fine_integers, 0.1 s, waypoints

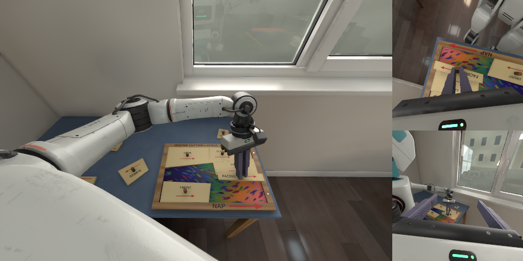R 254 -394 469, 58 80 -13, 80 -59 -8, 128. L 423 -11 68, -24 -27 -93, -74 67 0, 12. Base. Head 26 46. Camera 142 35 532, 62 31 -72, 44 -90 0
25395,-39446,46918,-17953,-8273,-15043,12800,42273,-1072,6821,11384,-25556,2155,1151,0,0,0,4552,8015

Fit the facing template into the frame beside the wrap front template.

25422,-39419,46978,-17953,-8273,-15042,12800,42135,-1025,5722,11389,-25553,2155,45,-1,0,1,4525,7989
